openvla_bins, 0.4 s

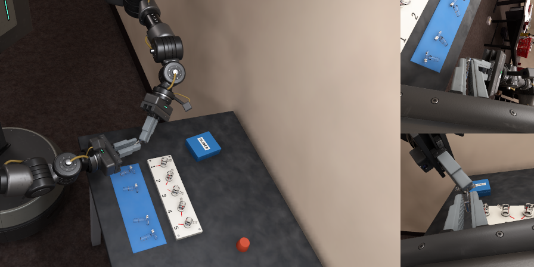R -194 33 1115, 77 -29 57, 58 68 -44, 12. L -165 11 1123, -38 92 -14, -31 -26 -91, 6. Camera 1041, 21 -63 -75

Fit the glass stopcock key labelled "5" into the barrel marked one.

128 128 128 128 128 128 70 128 128 128 128 128 128 0
